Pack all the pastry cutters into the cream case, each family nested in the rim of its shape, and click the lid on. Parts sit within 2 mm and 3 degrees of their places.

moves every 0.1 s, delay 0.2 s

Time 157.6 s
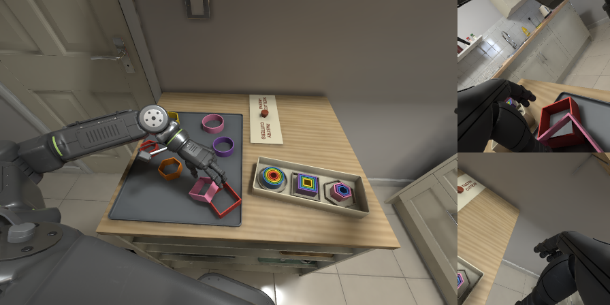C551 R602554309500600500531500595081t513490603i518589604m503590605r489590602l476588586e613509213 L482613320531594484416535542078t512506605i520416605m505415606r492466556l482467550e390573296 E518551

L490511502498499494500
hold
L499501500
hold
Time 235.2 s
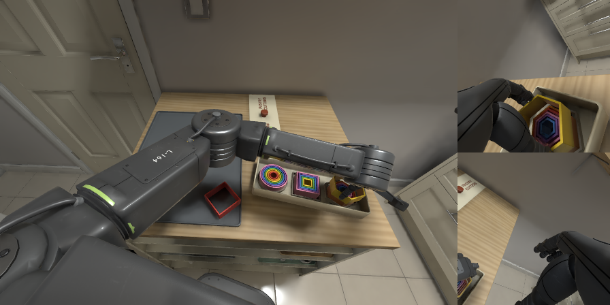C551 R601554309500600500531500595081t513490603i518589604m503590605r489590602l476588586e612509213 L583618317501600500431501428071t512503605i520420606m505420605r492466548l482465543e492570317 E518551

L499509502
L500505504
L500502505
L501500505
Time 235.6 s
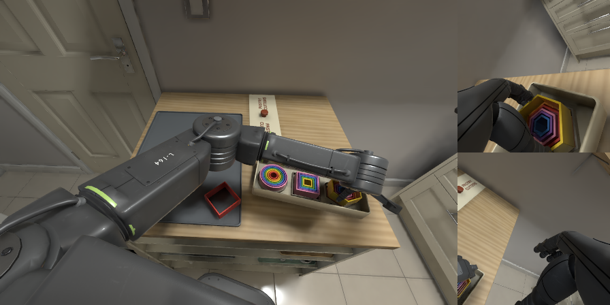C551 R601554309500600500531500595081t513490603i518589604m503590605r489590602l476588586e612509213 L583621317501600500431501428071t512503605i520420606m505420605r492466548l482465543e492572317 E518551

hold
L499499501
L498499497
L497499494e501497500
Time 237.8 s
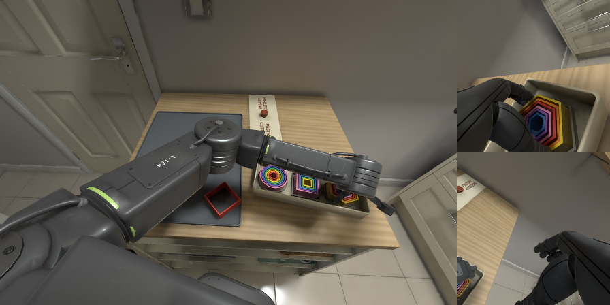C551 R601555309500600500531500595081t513490603i518589604m503590605r489590602l476588586e612509213 L584626318501600500431501428071t512503605i520420606m505420605r492466548l482465543e492574316 E518551

L499500499t500490502i500506501m500505500r500499500
Lt500497501i500502500m500502500
Lt500501500i500499500m500499500r500501500
Li500499500r500501500
Lt500501500i500498500m500498500
Lt500501500i500498500m500498500
Lt500502499i500497500m500497500
hold
Lt500501500
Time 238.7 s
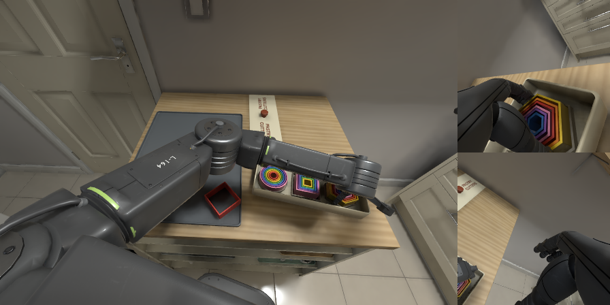C551 R601555309500600500531500595081t513490603i518589604m503590605r489590602l476588586e613509213 L584626318501600500431501428079t512507604i520416605m505416605r492466548l482465543e492574316 E518551

Li500499500m500498500r500500503l500500501
Lr500501503l500501504
Lr500500506
L498498499l500501502
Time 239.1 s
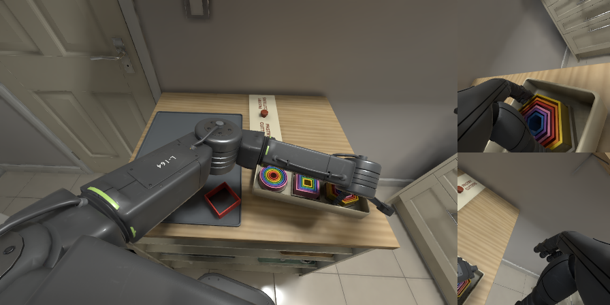C551 R601555309500600500531500595081t513490603i518589604m503590605r489590602l476588586e612509213 L584626318501600500431501428081t512508604i520414605m505414605r492466550l482466545e492574316 E518551

L498492499l500500501
L499485499r500500502l500500501
L499475500
L499469500l501501503
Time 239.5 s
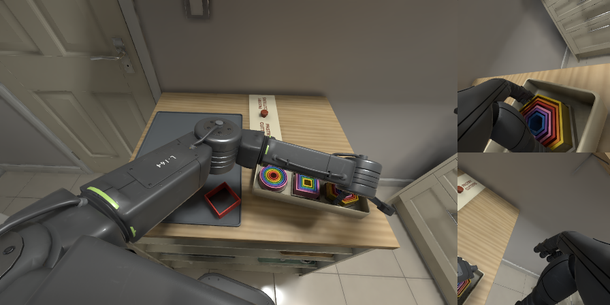C551 R601555309500600500531500595081t513490603i518589604m503590605r489590602l476588586e612509213 L583624318501600500431501428081t512508604i520414605m505413605r492466555l482467547e492573316 E518551

L499469500
L499474499
L499483499
hold
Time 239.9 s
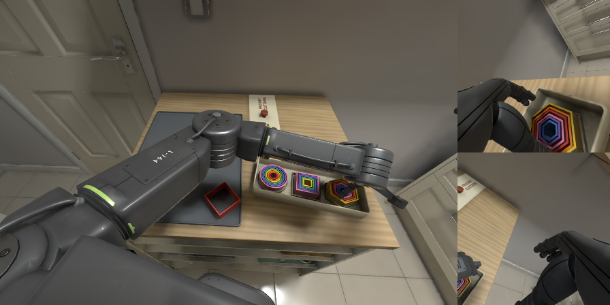C551 R601555309500600500531500595081t513490603i518589604m503590605r489590602l476588586e613509213 L584615318501600500431501428081t512508604i520414605m505413605r492466555l482468550e492569317 E518551

hold
hold
hold
B500499495
B500494482
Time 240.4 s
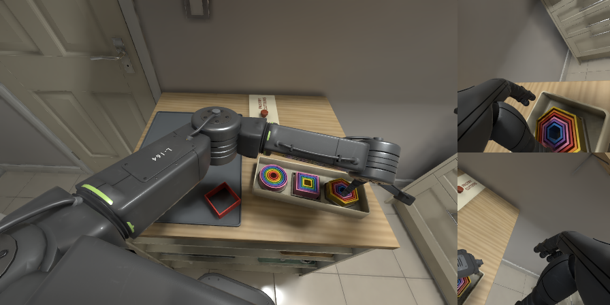C551 R601555309500600500531500595081t513490603i518589604m503590605r489590602l476588586e612509213 L584613318501600500431501428081t512508604i520414605m505413605r492466555l482468550e492568317 E518551

L499499499 B501488463
B501484448
B501482440
B500482442
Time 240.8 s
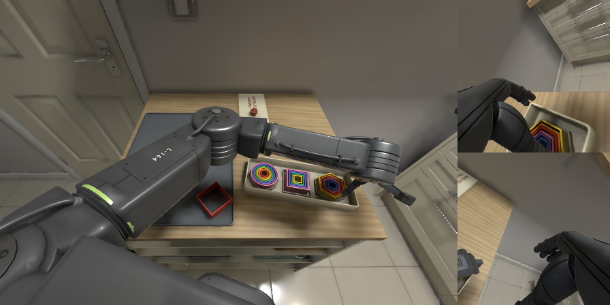C550 R609550300500600500536500593081t513490603i518589604m503590605r489590602l476588586e616505204 L592609310501600500427501432081t512508604i520414605m505413605r492466555l482468550e501564314 E518551

B500485452
B500490469
hold
hold
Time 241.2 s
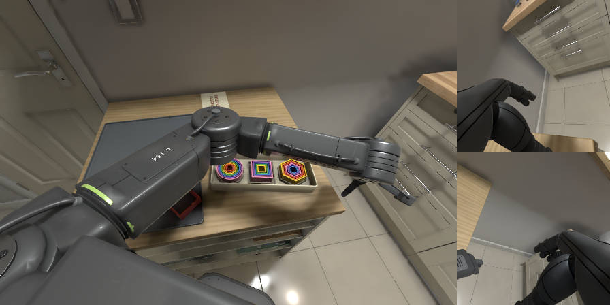C551 R606553306499600500533500595081t513490603i518589604m503590605r489590602l476588586e615508211 L588612315501600501430501429081t512508604i520414605m505413605r492466555l482468550e496567317 E518551

hold
hold
hold
hold
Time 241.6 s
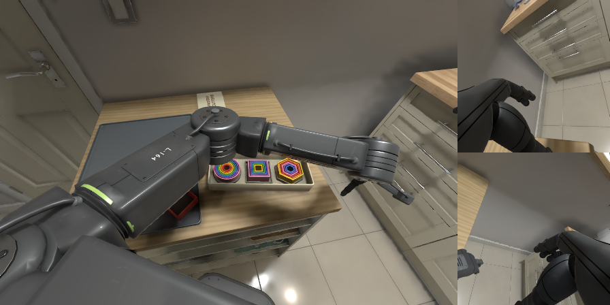C551 R603553309500600500531500595081t513490603i518589604m503590605r489590602l476588586e616508213 L586612317501600500431501427081t512508604i520414605m505413605r492466555l482468550e494567316 E518551

hold
hold
Li500499500
L493496499500502500500t501503499i500497499m500497500
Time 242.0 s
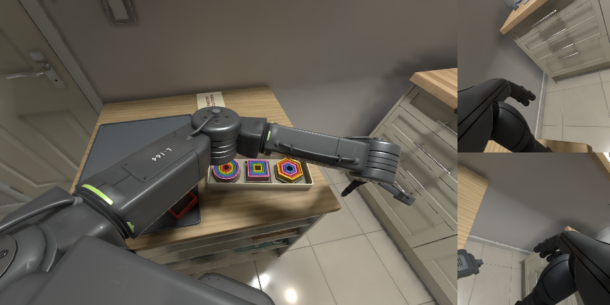C551 R603553309500600500531500595081t513490603i518589604m503590605r489590602l476588586e615508213 L586612317501600500431501427081t512508604i520414605m505413605r492466555l482468550e494567317 E518551

L484491498500505500500
L469489498500510500500
L454489498500516500500
L441492497500520500500
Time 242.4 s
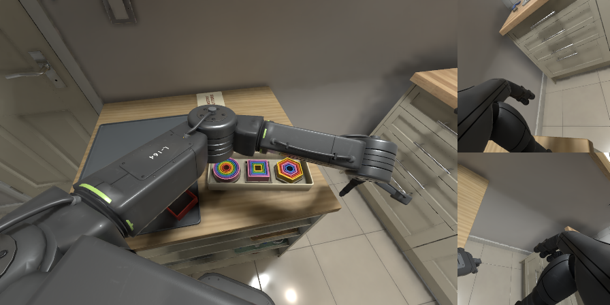C551 R604553309499600500531500595081t513490603i518589604m503590605r489590602l476588586e615508213 L582610317501600500428501431081t513511603i520411604m506411605r492466555l482468550e490566319 E518551

L433494496500523500500
L429496495499524501500
L428498495499525501500
L427499495499525501500
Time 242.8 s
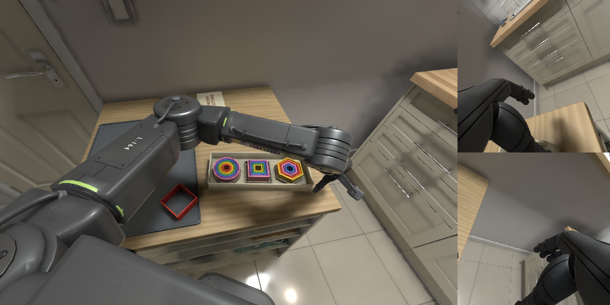C551 R604553309499600500531500595081t513490603i518589604m503590605r489590602l476588586e615508213 L562608316502600501414502450081t513511603i520411604m505411605r492466555l482468550e469567327 E518551

L427501495500525501500
L427502495500525501500
L427502495499525501500
L427503496499525501500
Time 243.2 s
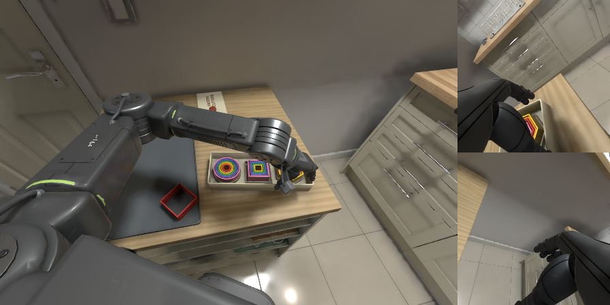C551 R604553309499600500531500595081t513490603i518589604m503590605r489590602l476588586e616508213 L539608315501600501403501476081t513511603i520411604m505411605r492466555l482468550e443566328 E518551

L427503495499525501500
L427504496499525501500
L428504495499525501500
L428505496499525500500
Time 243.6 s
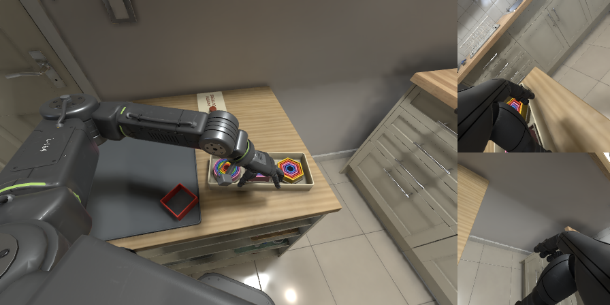C551 R604553309499600500531500595081t513490603i518589604m503590605r489590602l476588586e616508213 L516609313500600500400500504081t513511603i520411604m505411605r492466555l482468550e418564321 E518551

L428506495499525500500
L428507496500525500500
L428508495500525501500
L431509496500525501500
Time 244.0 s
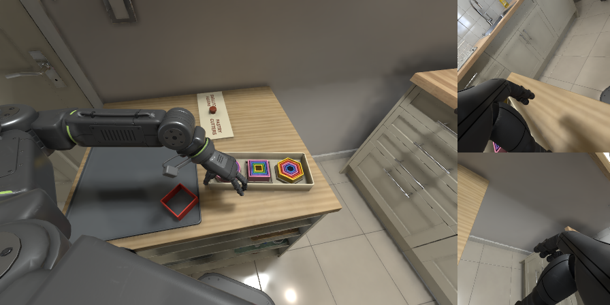C551 R604553309500600500531500595081t513490603i518589604m503590605r489590602l476588586e616508213 L490611312501600500406500534081t513511603i520411604m505411605r492466555l482468550e399561307 E518551

L435511496499523501500
L446512496499519501500
L458513497499515500500
L474511498500510500500
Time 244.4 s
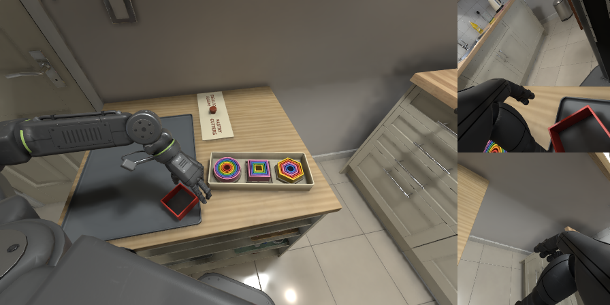C551 R604553309500600500531500595081t513490603i518589604m503590605r489590602l476588586e616508213 L471614311500600500416500554081t513511603i520411604m505411605r492466555l482468550e388558294 E518551

L486507499
L495503499500502501500
hold
hold
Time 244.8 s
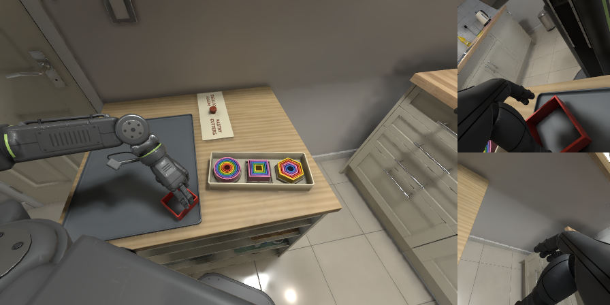C551 R604553309500600500531500595081t513490603i518589604m503590605r489590602l476588586e616508213 L465617310500600500421500561081t513511603i520411604m505411605r492466555l482468550e386557290 E518551

L501505499
L502511499500501500500
L503517499
L502519500
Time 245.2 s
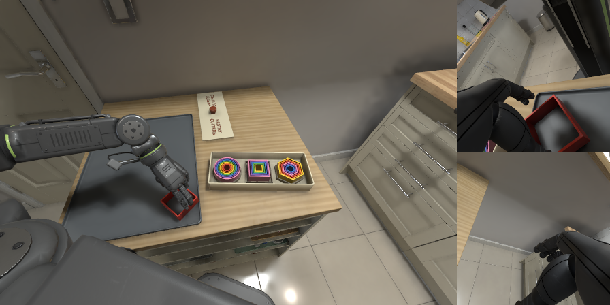C551 R604553309500600500531500595081t513490603i518589604m503590605r489590602l476588586e616508213 L465619310500600500421500562081t513511603i520411604m505411605r492466555l482468550e387558291 E518551

L501517499
L500513499
L500508499
hold
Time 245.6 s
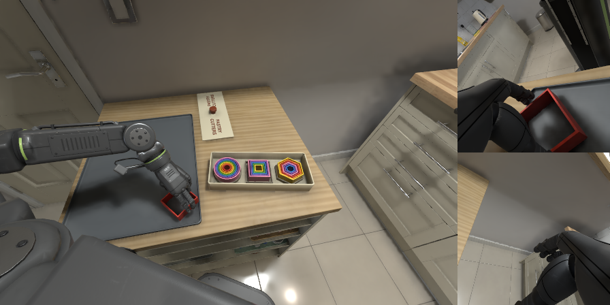C551 R604553309500600500531500595081t513490603i518589604m503590605r489590602l476588586e616508213 L466624310500600499422500562081t513511603i520411604m505411605r492466555l482468550e388560293 E518551

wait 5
L501499499
hold
hold
hold
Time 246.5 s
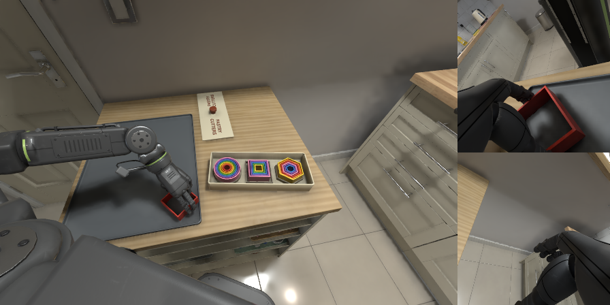C551 R604553309500600500531500595081t513490603i518589604m503590605r489590602l476588586e616508213 L466625311500600500422500562081t513511603i520411604m505411605r492466555l482468550e388560293 E518551

hold
Lt499490501i500505501m500505500
hold
Lt500492501i500505501m500505500
Lt500498500i500504500m500505500
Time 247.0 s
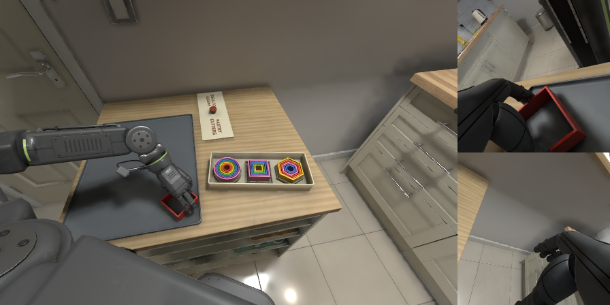C551 R604553309500600500531500595081t513490603i518589604m503590605r489590602l476588586e616508213 L466625311500600500422500562076t512503604i520415605m505414605r492466555l482468550e388560293 E518551

Li500501500m500505500
Lt500495501m500501500
Lt500489501i500503501m500502500r500500499l500499499
Lt500484501i499507501m500505500r500500497l500500498
L500494499t500484501i499508502m500507501
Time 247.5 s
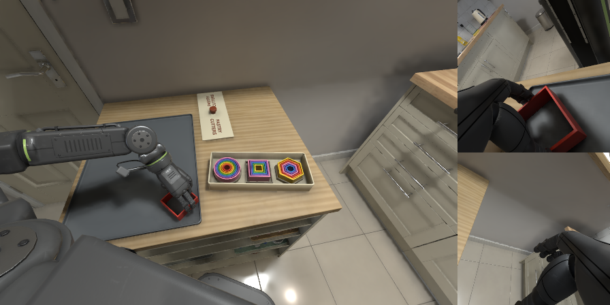C551 R604553309500600500531500595081t513490603i518589604m503590605r489590602l476588586e616508213 L466625311500600500422500562073t513501604i520416605m505416605r492466555l482467550e388560293 E518551

L500484499l501500498
L505473501500498500500r500500498l501500498
L514464505500495500500m500507500r500500498
L528464511500491500500r500500498l500500498
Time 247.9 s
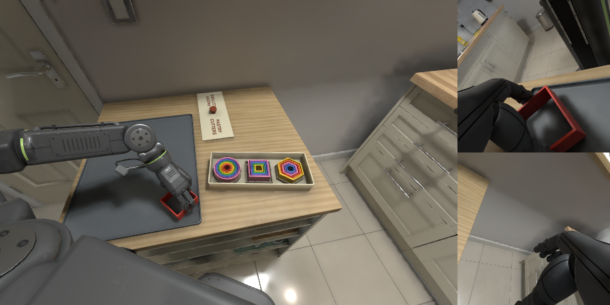C551 R604553309500600500531500595081t513490603i518589604m503590605r489590602l476588586e616508213 L466621311500600500421500562072t512501605i520416606m505417606r492466552l483467547e388559292 E518551

L543471518500486500500
L555480524500482500500r500500498l500500498
L562487526500480500500
L565491527501479499500
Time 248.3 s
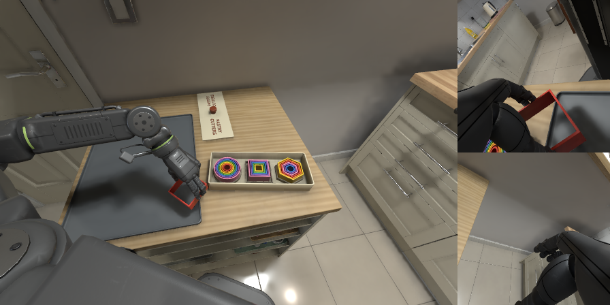C551 R604553309500600500531500595081t513490603i518589604m503590605r489590602l476588586e616508213 L480611317499600499412500548071t512501605i520417606m505417606r492467550l482467545e393560300 E518551

L566494527501479499500r499499498l500499499
L566497527501479499500
L566500527501479499500
L564503526501479499500
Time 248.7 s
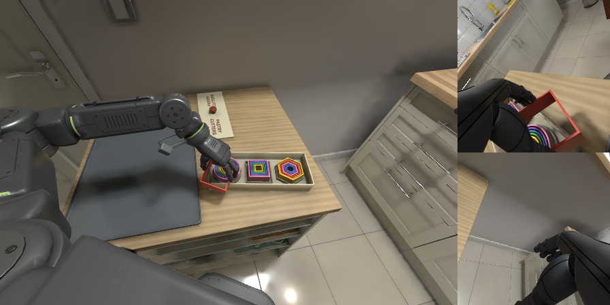C551 R604553309500600500531500595081t513490603i518589604m503590605r489590602l476588586e616508213 L499609325499600499404499529071t512501605i520417606m505417606r492466548l482466544e407564314 E518551

L561506525501480499500i500507501r500499499l500499499
L552508521501483499500
L540511516501487499500
L525510510501491499500
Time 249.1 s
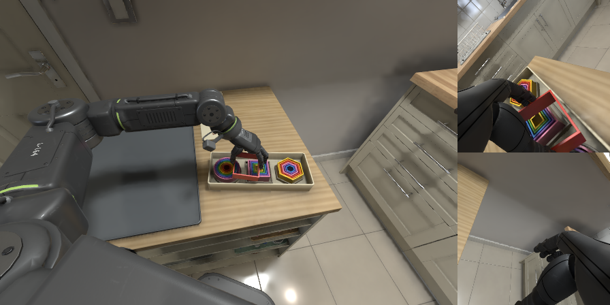C551 R604553309500600500531500595081t513490603i518589604m503590605r489590602l476588586e616508213 L519611334499600499400499508071t512501605i520417606m506417606r491465547l482465543e424566323 E518551

L513507505
hold
hold
hold
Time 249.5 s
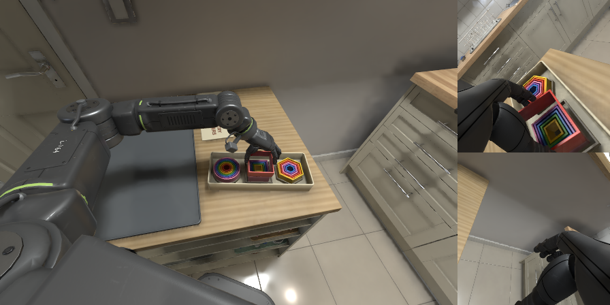C551 R604553309500600500531500595081t513490603i518589604m503590605r489590602l476588586e616508213 L526613337500600500400500500071t512501605i520417606m506417606r492465547l482465543e429568325 E518551

L498500500498500500500
L498499501496500499500
L498497501492500498500
L497497501490500498500
L497497501490500498500
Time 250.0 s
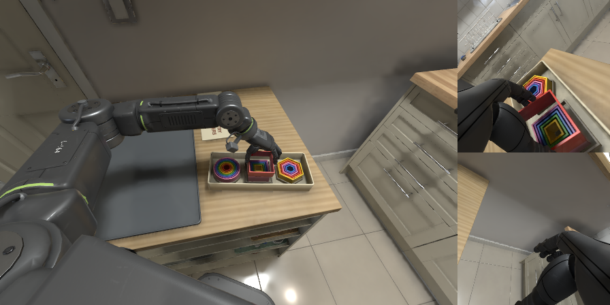C551 R604553309500600500531500595081t513490603i518589604m503590605r489590602l476588586e616508213 L526613337500600497400500500071t512501605i520417606m506417606r492465547l482465543e429568325 E518551

L498497501492500498500
hold
hold
hold
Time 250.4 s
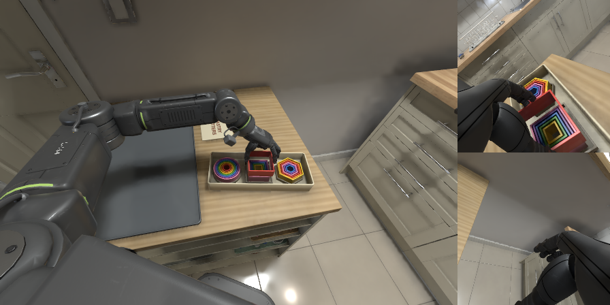C551 R604553309500600500531500595081t513490603i518589604m503590605r489590602l476588586e616508213 L525613337503599486400503499071t512501605i520417606m506417606r492465547l482465543e429569324 E518551

hold
L498501499
L498502499
L498505499
L498506499
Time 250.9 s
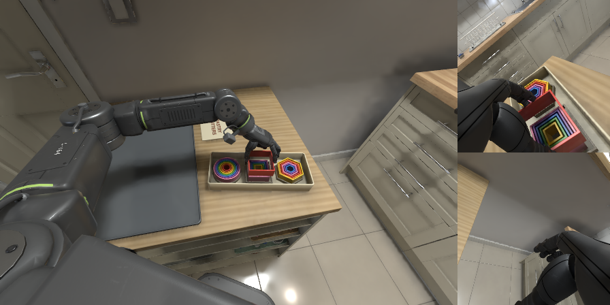C551 R604553309500600500531500595081t513490603i518589604m503590605r489590602l476588586e616508213 L525613337503599486400503499071t512501605i520417606m506417606r492465547l482465543e429570324 E518551

L499508499
L499509499500499500500
L499511499
L499511499t502485500m499507500r500499500
